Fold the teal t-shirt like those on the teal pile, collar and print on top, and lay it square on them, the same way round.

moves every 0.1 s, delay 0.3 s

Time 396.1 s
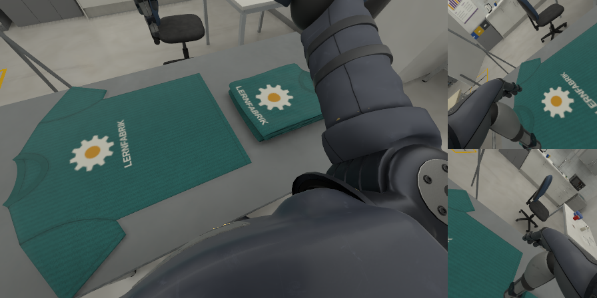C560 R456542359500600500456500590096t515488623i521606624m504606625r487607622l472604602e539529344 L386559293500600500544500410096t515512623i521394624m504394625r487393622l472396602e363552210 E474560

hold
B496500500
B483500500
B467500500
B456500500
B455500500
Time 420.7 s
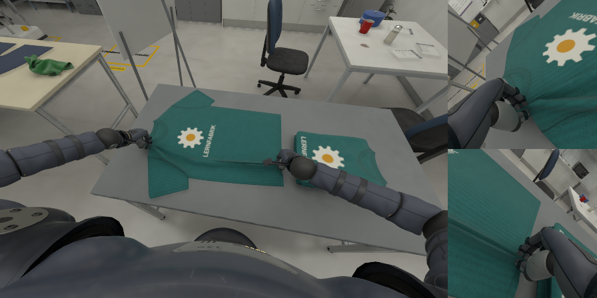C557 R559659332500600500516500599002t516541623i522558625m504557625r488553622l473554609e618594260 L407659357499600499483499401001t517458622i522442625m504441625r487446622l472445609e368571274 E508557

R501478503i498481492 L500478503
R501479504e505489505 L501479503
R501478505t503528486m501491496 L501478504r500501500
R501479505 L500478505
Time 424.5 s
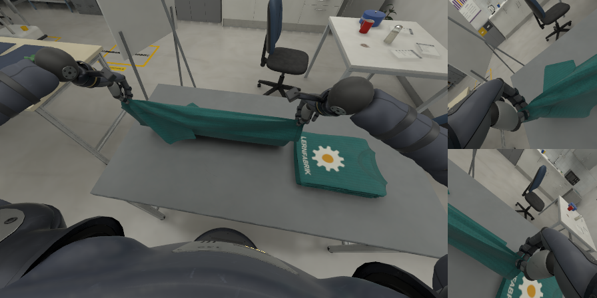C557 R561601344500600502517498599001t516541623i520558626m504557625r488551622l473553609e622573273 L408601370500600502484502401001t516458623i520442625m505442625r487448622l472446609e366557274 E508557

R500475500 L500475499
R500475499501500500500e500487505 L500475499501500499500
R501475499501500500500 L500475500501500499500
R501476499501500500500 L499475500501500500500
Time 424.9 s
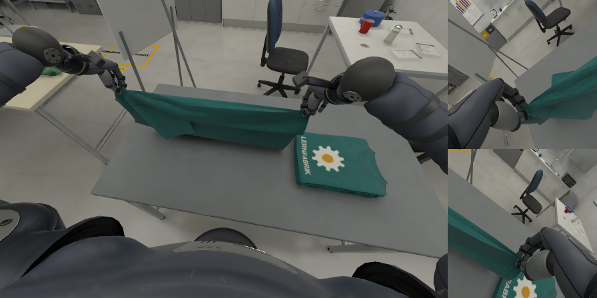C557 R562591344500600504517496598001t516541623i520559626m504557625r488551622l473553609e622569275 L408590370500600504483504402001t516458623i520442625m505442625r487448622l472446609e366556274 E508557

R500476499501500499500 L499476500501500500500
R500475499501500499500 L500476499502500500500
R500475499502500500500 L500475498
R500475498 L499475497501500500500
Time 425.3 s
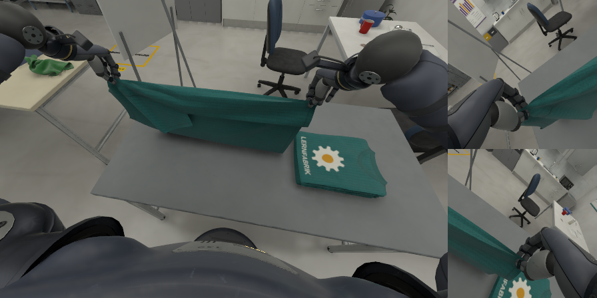C557 R562580344500600505517495598001t516541623i520559626m504557625r488551622l473553609e622564277 L408580370501600505483505402001t516458623i520442625m505442625r487448622l472446609e366555275 E508557

R501475497501500500500 L499475497501500499500
R500475496 L500476497501500499500e500494503
R500476496501500500500 L499476497502500500500
R500476496502500499500e499485503 L499475496
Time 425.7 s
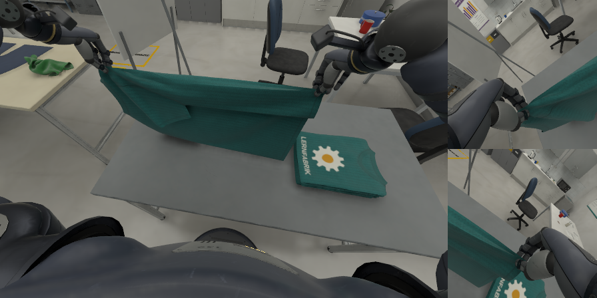C557 R562570344501600508517492598001t516541623i520559626m504557625r488551622l473553609e621560280 L408570369501600508483508402001t516458623i520442625m505442625r487448622l472446609e367554277 E508557

R499475495e501479501 L499475495501500500500
R499475495501500500500e502476499 L499475495e500498503
R500476495501500500500e502476497 L499475495501500500500e502498506
R500476494e502476496 L499476495501500500500
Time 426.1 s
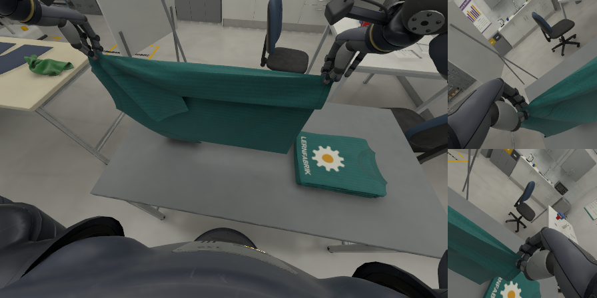C557 R562559342501600510517490598001t516542623i520559626m504557625r488551622l473553609e620555281 L408559368502600510483510402001t516458623i520442625m505442625r487448622l472446609e367552278 E508557

R500475494501500500500e501474495 L499476494501500500500
R500475494502501500500e501475494 L499475494502500500500
R500476494e500480496 L499476494
R500478494501500500500e499482496 L499478494501500500500
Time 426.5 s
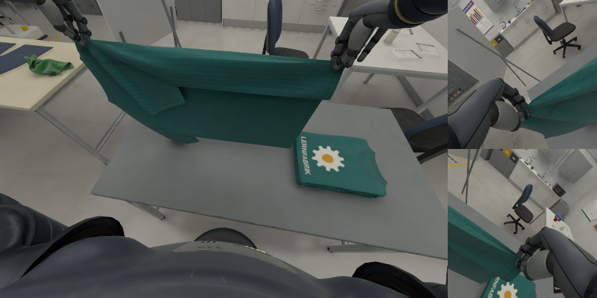C557 R561549340502599511516489598001t516542623i520559626m504557625r488551622l473553609e621544281 L407549366502599511483511402001t516458623i520442625m505442625r487448622l472446609e368550281 E508557

R499481495e499481495 L499481495
R500486496501500500500 L500486496
R500490497 L500490497501500500500
R500495498 L500495499
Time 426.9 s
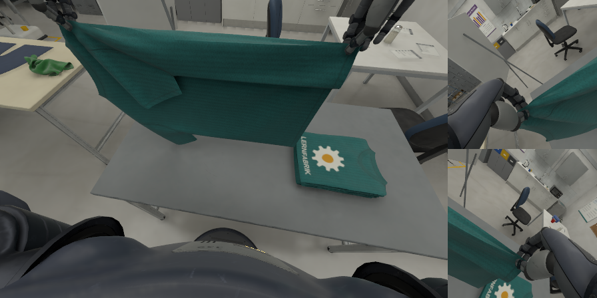C557 R561539338502599513517487598001t516542623i520559626m504557625r488551622l473553609e621535279 L407539364502599513483514402001t516458623i520442625m505442625r487448622l472446609e369548283 E508557

hold
L500499500
hold
hold
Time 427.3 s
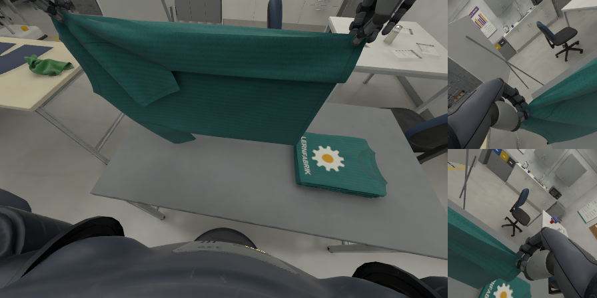C557 R561536337502599514517486598001t516542623i520559626m504557625r488551622l473553609e620531278 L407536363502599514483514403001t516458623i520442625m505442625r487448622l472446609e370547285 E508557

hold
hold
hold
hold
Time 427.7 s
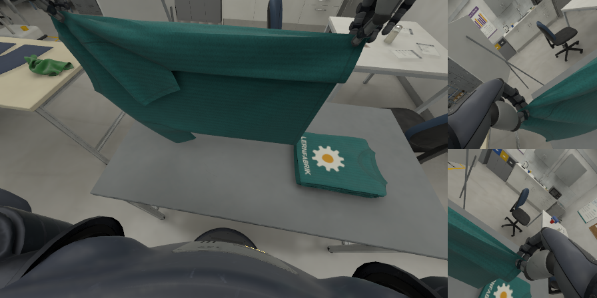C557 R561536337502599514517486598001t516542623i520559626m504557625r488551622l473553609e620531278 L407536363502599514483514403001t516458623i520442625m505442625r487448622l472446609e370547285 E508557

hold
hold
hold
hold
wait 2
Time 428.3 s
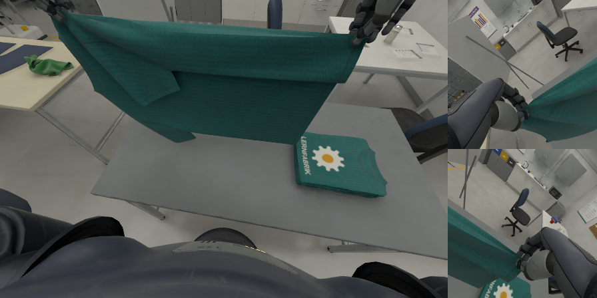C557 R561536337502599514517486598001t516542623i520559626m504557625r488551622l473553609e620531278 L407536363502599514483514403001t516458623i520442625m505442625r487448622l472446609e370547285 E508557

R500500493501500499500 L499500493
R499500486e505495491 L498501486501500499500
R497500479502500499500e507490485 L497501479502500499500
R496501475502500500500e507492485 L495501475502499500500
R496503475502500500500 L496502474502499499500
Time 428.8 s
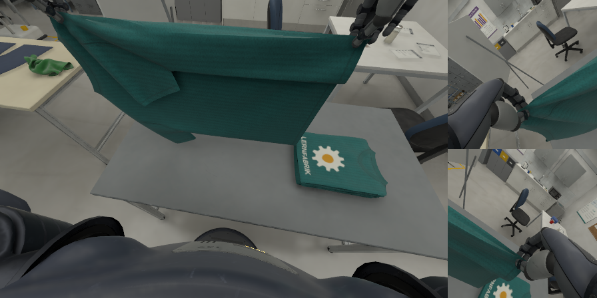C558 R561536335502599515517485597001t516542623i520559626m504557625r488551622l473553609e621531277 L406536361502599514483514403001t516458623i520442625m505442625r487448622l472446609e370547283 E508557

R497505478502500499500 L497505478502500499500
R498507483502500499500 L497507483502500500500
R499508487502500499500 L498507487502500500500
R499508491 L499508491
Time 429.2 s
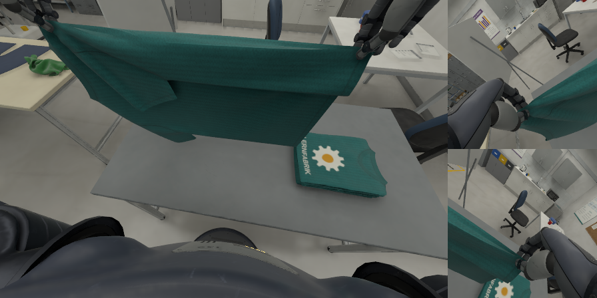C557 R559537325503598518517481597001t516542623i520559626m504557625r488551622l473553609e624528271 L405537351503598518484518403001t516458623i520442625m505442625r487448622l472446609e364547270 E508557

R500508495 L499508495
R500510501 L500510501500500499500
R501512507 L500512507
R502513512 L502513512
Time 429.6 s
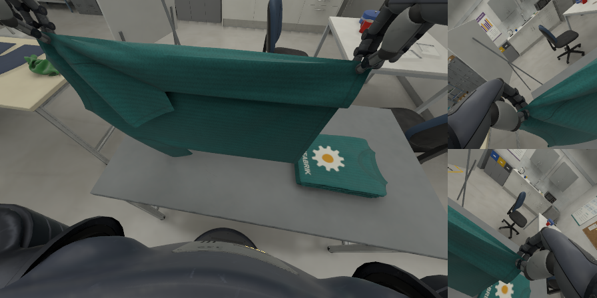C557 R559540321504598521517479596001t516542623i520559626m504557625r488551622l473553609e625529270 L404540347503598520484520403001t516458623i520442625m505442625r487448622l472446609e362546262 E508557

R503512515 L502512515
R503510516 L503510516
R503508517 L502508517500500501500
R503508517499500500500 L502507517499500501500
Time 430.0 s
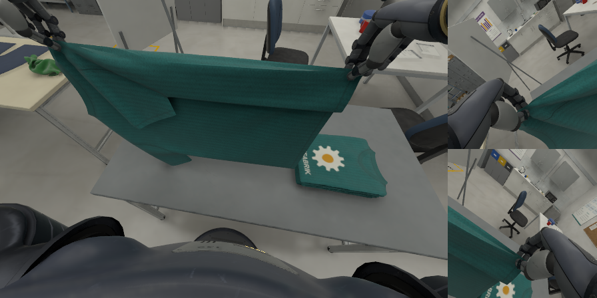C557 R559545324504598520516480596001t516542623i520559626m504557625r488551622l473553609e626532270 L405545350504598520484520403001t516458623i520442625m505442625r487448622l472446609e362546260 E508557

R503507517 L503507518
R503507518499500500500 L503507518499500500500
R503507518499500501500 L502507517498500500500
R503508517499500501500 L502508516
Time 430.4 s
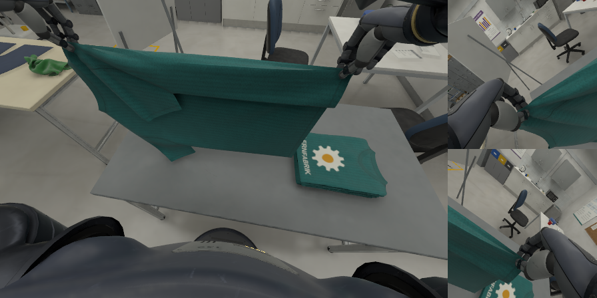C557 R560549331504598519517481597001t516542623i520559626m504557625r488551622l473553609e625535271 L406549357503598519484519403001t516458623i520442625m505442625r487448622l472446609e363547266 E508557

R503509515499500500500 L502509516
R503510514e499501502 L503510515
R502510514499500500500e500502502 L502510514499500500500
R502511514 L502511513
